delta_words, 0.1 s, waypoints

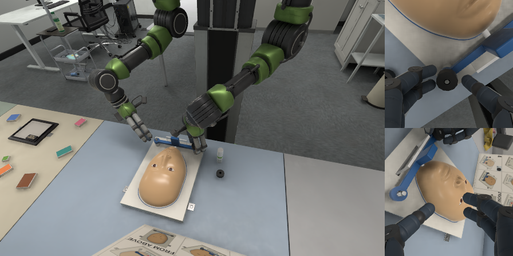R -190 503 444, 58 58 -58, 18 -78 -60, 39, tips 0 -29 146, 12 28 147, -12 28 147. L -17 556 441, 0 100 0, -47 0 88, 35, tips 0 27 146, 12 -25 146, -12 -26 146. Base. Camera 1425, -3 72 69, 100 5 0

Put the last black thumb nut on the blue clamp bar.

R right 40 up 10 near 20 tipaway 8 cw 9 tipright 3 open 4t500498500i500502500m500502500 L right 20 up 30 near 20 tipnear 2 ccw 2 tipleft 4 open 4t500502500i500497500m500498500 B500500500
